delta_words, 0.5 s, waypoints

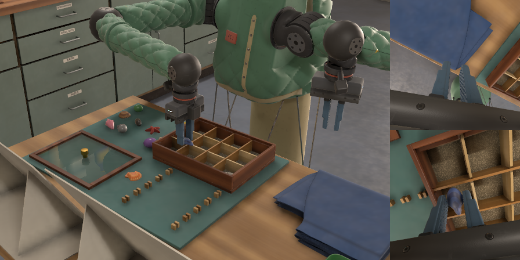R -28 732 1304, 0 100 1, 67 0 74, 25. L 328 591 1123, 0 100 0, -92 0 40, 16. Base. Camera 822, 0 48 88, 100 0 0

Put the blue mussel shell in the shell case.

R right 9 near 10 ccw 2 close 4 L left 1 B500500500
